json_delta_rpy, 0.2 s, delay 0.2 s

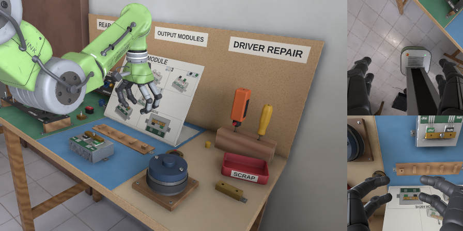R 418 -358 953, 8 -5 -100, 61 79 1, 52, tips 18 -34 133, 18 34 133, -18 34 133, -18 -33 133. L 351 167 1024, 0 0 -100, 0 -100 0, 126, tips 18 74 147, 18 -74 147, -18 -74 147, -18 74 147. Base. Camera -291 -418 1227, 92 -7 -38, -4 -100 9

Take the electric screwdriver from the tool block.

{"right": {"position": {"x": -0.3, "y": -45.6, "z": 8.6}, "rotation": {"roll": -1.3, "pitch": -1.4, "yaw": 0.3}}}
